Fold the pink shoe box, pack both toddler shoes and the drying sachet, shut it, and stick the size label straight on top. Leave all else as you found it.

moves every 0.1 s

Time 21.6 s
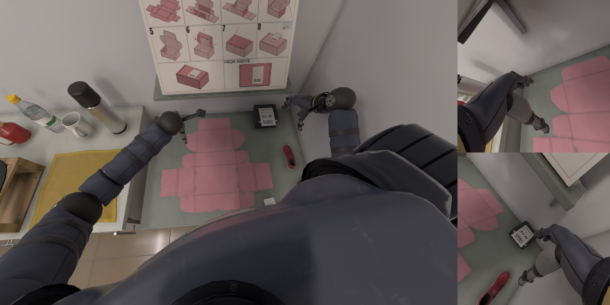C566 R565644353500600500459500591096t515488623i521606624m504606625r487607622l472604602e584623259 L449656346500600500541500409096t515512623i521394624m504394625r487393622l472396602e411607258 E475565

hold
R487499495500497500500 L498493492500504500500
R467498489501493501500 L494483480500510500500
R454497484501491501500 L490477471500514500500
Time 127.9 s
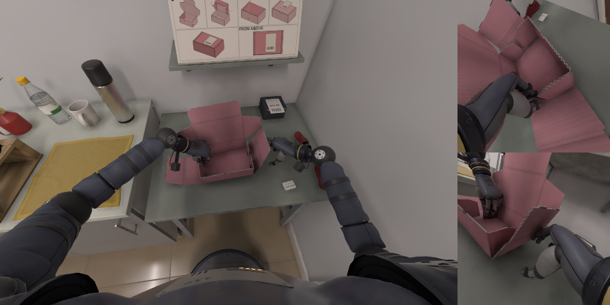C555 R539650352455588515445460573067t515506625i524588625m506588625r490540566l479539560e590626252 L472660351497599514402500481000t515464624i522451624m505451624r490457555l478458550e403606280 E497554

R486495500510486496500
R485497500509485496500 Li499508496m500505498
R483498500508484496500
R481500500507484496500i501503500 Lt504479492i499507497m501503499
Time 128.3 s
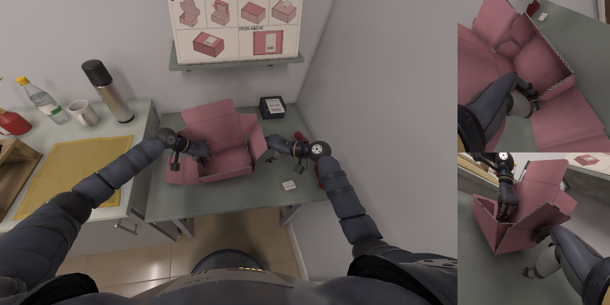C555 R534648352457588518430455556065t515506625i523585625m506588625r490540566l479539560e590624257 L472660351497599514402500480000t516465624i523452624m505452623r490457555l478458550e403606280 E497554

R479502500506485496500
R476504499504488497500i503509500
R474507498501490498500i504514500 Li498504498m500501500
R474508498501490499500i504516499
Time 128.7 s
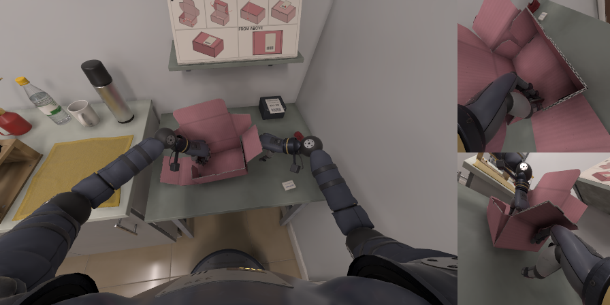C555 R526648352457589517419454536061t515506625i523578625m506587626r490540566l479539560e587624263 L471661352497599514402500480000t517467625i523453623m506454623r490457555l478458550e402605280 E497554

R475507498501491499500i504518499 Lt500476492m499504498
R482505499500495498500i504519499m501503500
R492503500i502515499
Ri500506499m500500499 Li498508497
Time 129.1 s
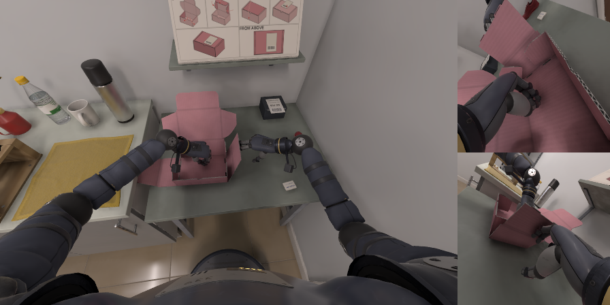C555 R520650350457589514416454528071t515506625i527597624m507589626r490540566l479539560e585624265 L473663350497599513402500480000t517458623i523450624m505455622r490457555l478458550e404606278 E497554

R501500499500500500500i499501500m500499500
Ri499498500
Ri499496500
Ri499495500
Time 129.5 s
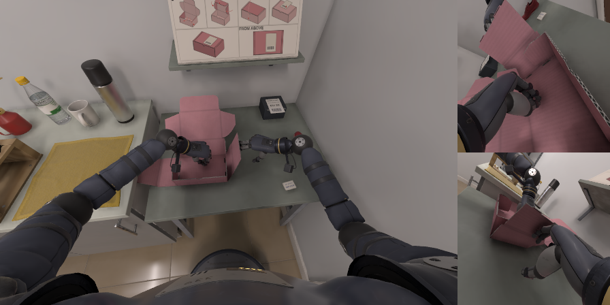C555 R519650351457589514416454528071t515506625i525596624m507588625r490540566l479539560e584624265 L472662351497599513402500481000t517458623i524451625m505455622r490457555l478458550e403606279 E497554

Ri499495501 Lt500487495m500502499
Ri499496501 Lt499496498i499503499m500498501r500499498l500499499
Ri499497501 Lt499501500i499500500m501496502r499500500l500499500
Rm500501500 Lr500501502l501501502
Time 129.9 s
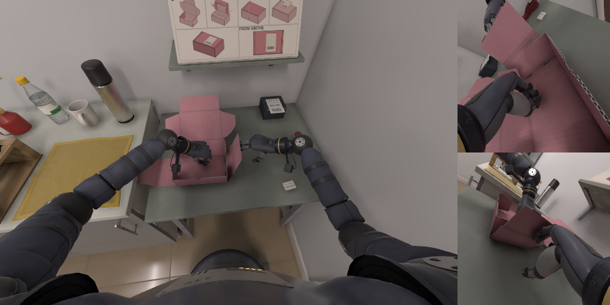C555 R519650351457589514416454528068t515506625i524590625m507588625r490540566l479539560e584624265 L472662351497599513402500481000t516460623i524450625m506454623r490456555l478457550e403606279 E497554

Li500501500r500502504l501502503
Ri500499500 L500504500r500501504l501502503
L500508500t499498499l500501502
L500511500i499502499r500500502l500500502
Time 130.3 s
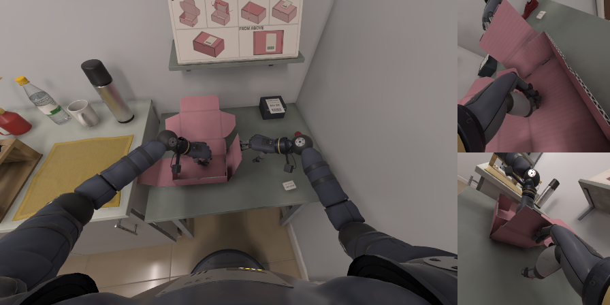C555 R520650351457589514416454529067t515506625i524588626m507588626r490540566l479539560e585624265 L472664351497599513402500481000t516461624i524450625m506452624r490458559l479460553e404607279 E497554

L500511500
R505500502500499500500 L504510500
R511501505 L512510502500499501500t500492498i500501500m500502499
R515501507 L519510504t502484495i499504498m499505497r500500499
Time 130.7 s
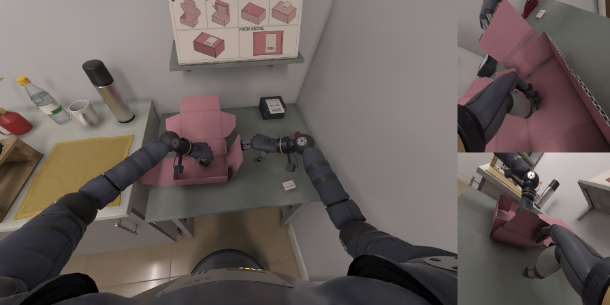C554 R521649352457589514415454528067t515506625i524588626m507588625r490540566l479539560e585623267 L474665352497599514402500480000t515463624i523453624m506452624r490458560l478460555e406607281 E497554

R517501507500499500500m499500500 L522510503499499500500t503479492i498506497m499507496r500500498l501500498
R517501506m499500499 L523510502t503480493r500499497l501499498
R516501505500499500500 L522510502l500499498
R516501505 L522509502499499499500r500499498l500499498
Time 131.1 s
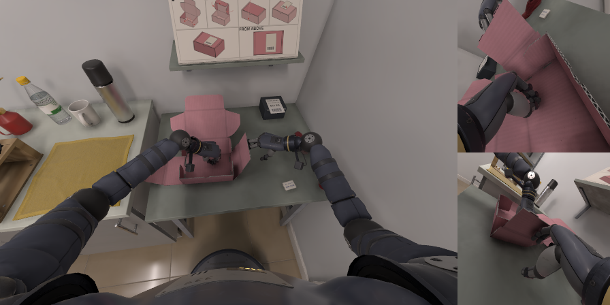C554 R529649353456589514415454526067t515506625i524588626m506588625r490540566l479539560e588622268 L483665354496599514402499479000t513461624i522454623m506453623r490457558l479459553e412608284 E497554

R516500506499499500500 L522509502i499505498
R516500507m501500501 L522510501
R516500506500499500500 L522510501500499499500r500500499
R516501505500499500500 L522510501
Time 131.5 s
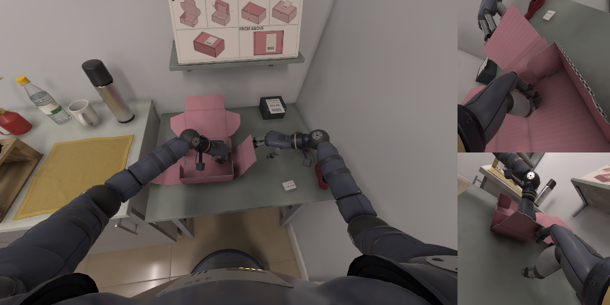C554 R535649355456589513415454526067t515506625i524588626m506588625r490540566l479539560e590620269 L491665355496599514403500477000t513461624i522455623m506453623r490457557l478458551e419609286 E497554

R516501506 L522510501
R516501506500499500500 L522510502499499500500
R516501506 L522510502
R512501505 L516510501
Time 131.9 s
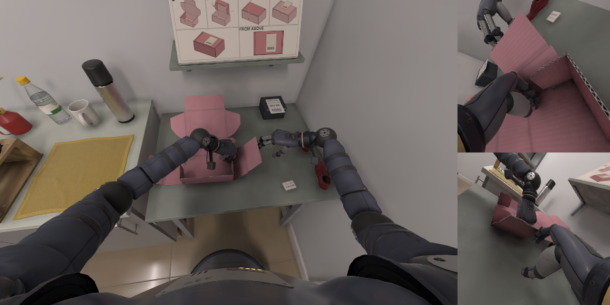C554 R542649357456589513414454524067t515506625i524588626m507588626r490540566l479539560e593618271 L500665356496599514403499476000t513461624i522455623m506453623r490457556l478458551e426609289 E497554

L508510499
hold
hold
R504498497497506497500 L490492497e486496500
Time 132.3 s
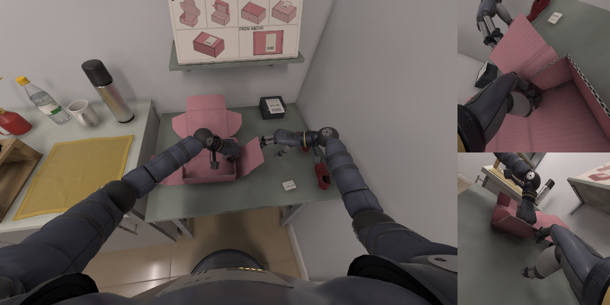C554 R544649357456589513414454524067t515506625i524588626m507588626r490540566l479539560e593618271 L502665356496599514403500476000t513460623i522455623m506452624r490457556l478458551e427609289 E497554

R508495494495513493500 L481475497t504485495i499502499m499504498r500500501l500500501
R509493492495516492500 L479459499t502499499i501493501m500493501r500503503l501502503
R508490490495515492500t500495500i500505500m500505500 L480456498t501518501i501477502m501479502r500503506l501503505
R506483490494513490500t500492500i500508500m500508500 L480459499t500524501i501475501m500475501r500501505l500501504
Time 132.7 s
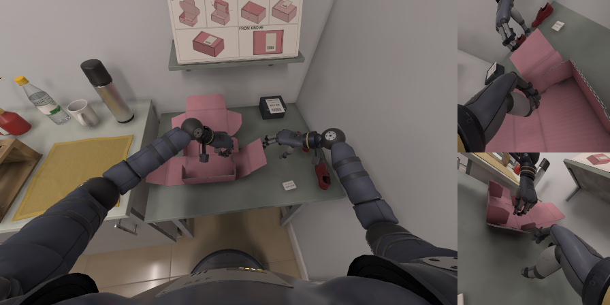C555 R548646354469594513417467546069t515505625i524589626m507589626r490540566l479539560e599617263 L494650355496599514403500476003t515462623i524444625m506444625r490460560l479460554e416604289 E497554

R501475491493511488500 L478465502t500519501i500484500r500500504l500501503
R493470492494508487500e507490509 L472474506499501500500t500509500i500491500
R484469493494505488500 L465482508499502500500i500496500m500497500r500500502l500500502
R470476494495502491500 L459489509500503500500r500500502
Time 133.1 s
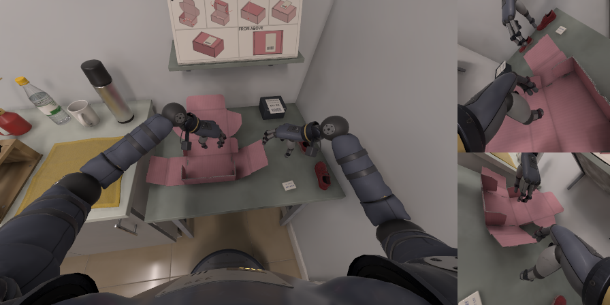C555 R547636350487599508420484557083t515498625i524596626m507596626r490540566l479539560e602613266 L484639356497599514403500477040t515481624i524426626m506426625r490460563l479461557e407599289 E497554

R458485495496499494500 L456495510500503500500r500500502l501500502
R451491496497498496500 L455498512500503500500r500500502
R448494497498497496500 L455498512500503500500l500500501
R447496497498497497500 L455497511499503500500
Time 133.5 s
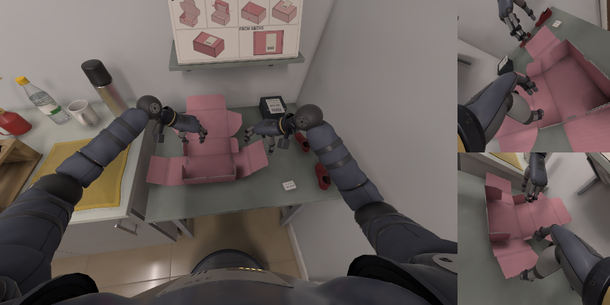C555 R526629348497600502418496557083t515498625i524596626m507596626r490540566l479539560e592614277 L462636362498599514402500482042t515482624i524425626m506425625r490460566l479461559e399595286 E497554

R448498497498498498500 L458497510499503500500
R449502496499498498500 L474499506
R449507496 L492500502
R450511495
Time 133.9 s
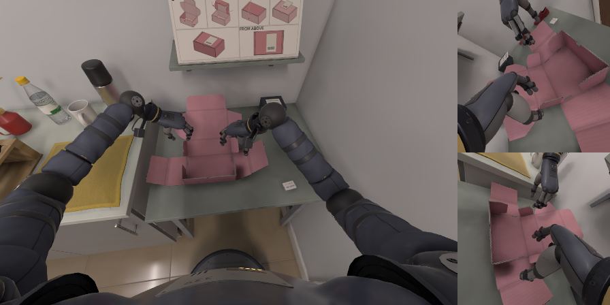C555 R503630346500600500416500554083t515498625i524596626m507596626r490540566l479539560e577615286 L450636364498599513401500485042t515482624i524425626m506425625r490460566l478461560e397593285 E497554

R454512495500500500500
R472508497
R491503499e497499502
R500500500
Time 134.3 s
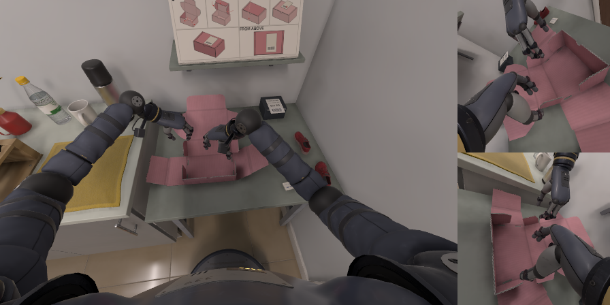C555 R490634345500600500416501554083t515498625i524596626m507596626r490540566l479539560e568616288 L451636365498599513401500484042t515482624i524425626m506425625r490460566l478461560e397593286 E497554

hold
hold
hold
R500499499 L499500499
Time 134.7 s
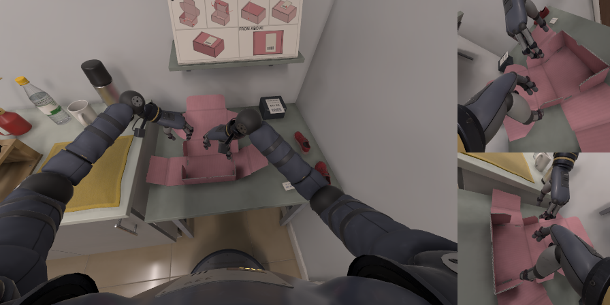C555 R490634345500600500416500554083t515498625i524596626m507596626r490540566l479539560e568616288 L450636365498599513401500484042t515482624i524425626m506425625r490460566l478461560e397593286 E497554

R501499498 L499500498
hold
hold
hold
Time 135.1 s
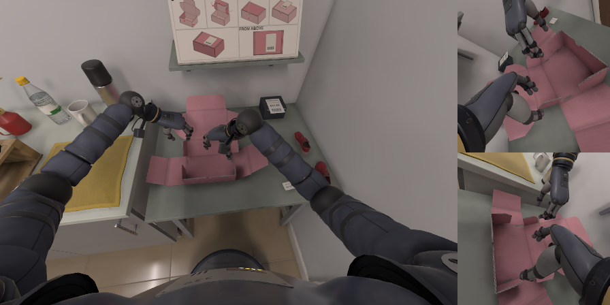C555 R490633345500600500416500554083t515498625i524596626m507596626r490540566l479539560e568616287 L450636364498599513401500484042t515482624i524425626m506425625r490460566l478461560e396593285 E497554

R508500514503500505500 L500510500t500497500i500504500m500503500
R516501528506500509500 L501521500t500495500i500506500m500505500
R520502534506500511500 L502526500t500495500i500506500m500505500
R520502533506500511500 L502525500t500496500m500504500
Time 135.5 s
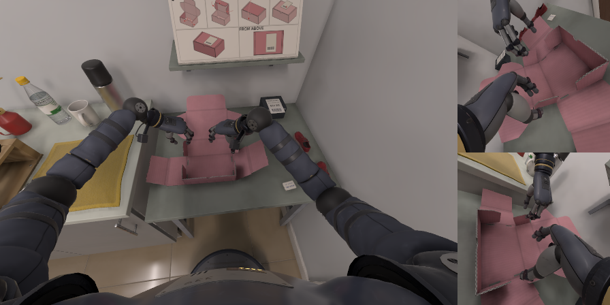C555 R495634355489599506417487554083t515498625i524596626m507596626r490540566l479539560e573616286 L450643364498599513401500485033t515478624i524430626m506429625r490460566l478461560e398596285 E497554

R520502533507500511500 L500525499t500495499i499503499m500502499r500500499
R518502531507500510500 L500522499t500498500i500504500m500503500r499500500
R516505526506501508500 L500513499t500497500i500505500m500504500
R512510521505501507500 Lt500497500
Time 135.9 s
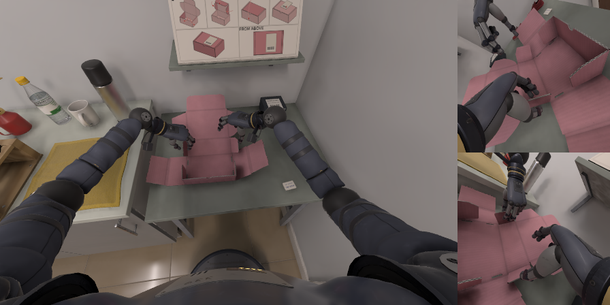C555 R503635368475595516420470552083t515498625i524596626m507596626r490540566l479539560e577615286 L451652364498599513401500485025t515474624i524435625m506433625r490460566l478461560e400599284 E497554

R507517513503500504500 L500500500t500496500i500505500m500505500
R502521506 Lt500496500i500505500m500504500r501500500
R499522502 Lt500497500i500505500m500505500
R499523501 Lt500496500i500506500m500505500
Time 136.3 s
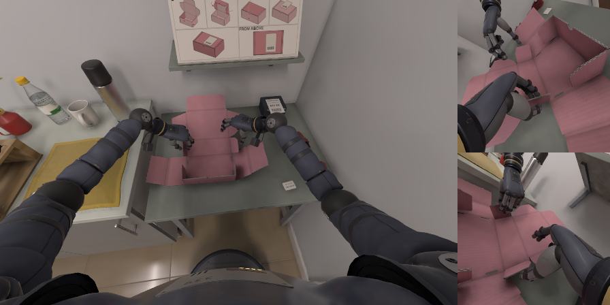C555 R504643373471594518421466551083t515498625i524596626m507596626r490540566l479539560e575616284 L451652364498599513401500484015t515469624i524441626m506439625r490460566l478461560e400599284 E497554

R500524501 Lt500496500i500505500m500505500
R500523501 Lt500496500i500506500m500505500
R500514501 Lt500496500i500505500m500505500
R498503500 Lt500496500m500505500
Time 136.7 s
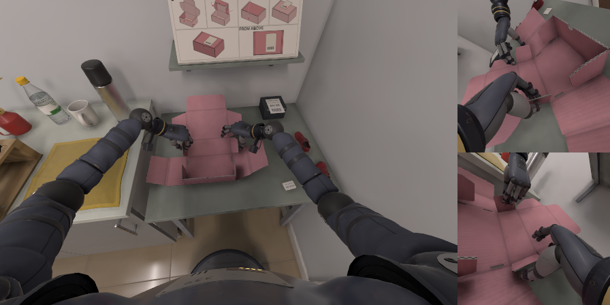C555 R504652373471594518421466551083t515498625i524596626m507596626r490540566l479539560e573618283 L451652364498599513401500484003t516465624i524447626m506445625r490460566l478461560e400599284 E497554

R491496497 Lt499496500m500505500
R483493494500499501500 Lt500497499i499503499m500501499
R479493493501499502500 Lt501490496i498507497m500504497r500500498l501500498
R478495494502499502500 Lt502482493i497510496m499507495r500500497
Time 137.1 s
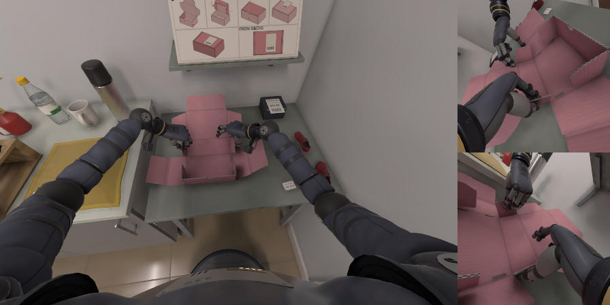C555 R498650371470594519421465550083t515498625i524596626m507596626r490540566l479539560e571618283 L451652364498599513401500484000t515463624i524450625m506447625r490460566l479461559e400599284 E497554

R478498496502498502500 Lt502481492m499508495l501500497
R478501498502498503500e491500504 Li497510496m499508496r500500497
R479505501502499504500e493498506 Lt502482493r500500497l501500497
R482508504502500504500e491498505 Li497511495
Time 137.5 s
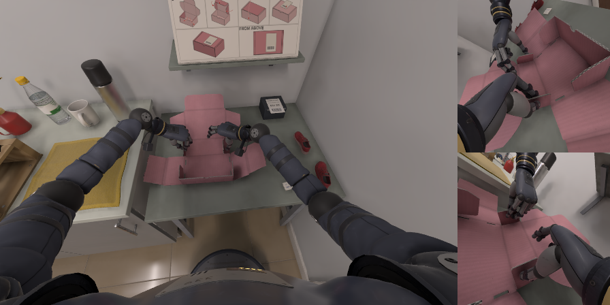C555 R488650370465592520422460547083t515497625i524596626m507596626r490540566l479539560e567618285 L451652364498599513401500484000t515462623i523449626m505448624r491460562l479461556e400599284 E497554

R489506503 Lr499500497l500500498
R496502499500500500500 Ll500500498
R498500487496501494500 Lr500499497
R498502473492502488500 Ll500499498
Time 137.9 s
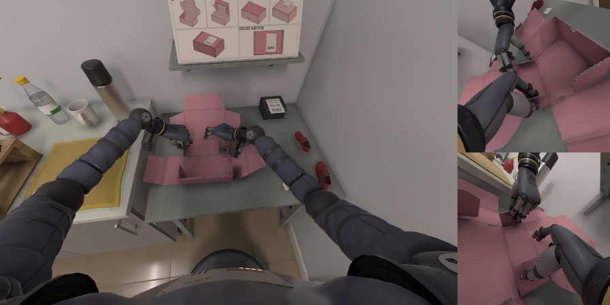C555 R485652369467593519421462548083t515497625i524596626m507596626r490540566l479539560e566618285 L451652364498599513401500484000t515462623i523449625m505448624r490460559l479461553e400599283 E497554

R496507465491503485500
R494513461491502484500 Lr499499499
R493517460491500485500
R494520462491500486500 Lr499499499l500499499
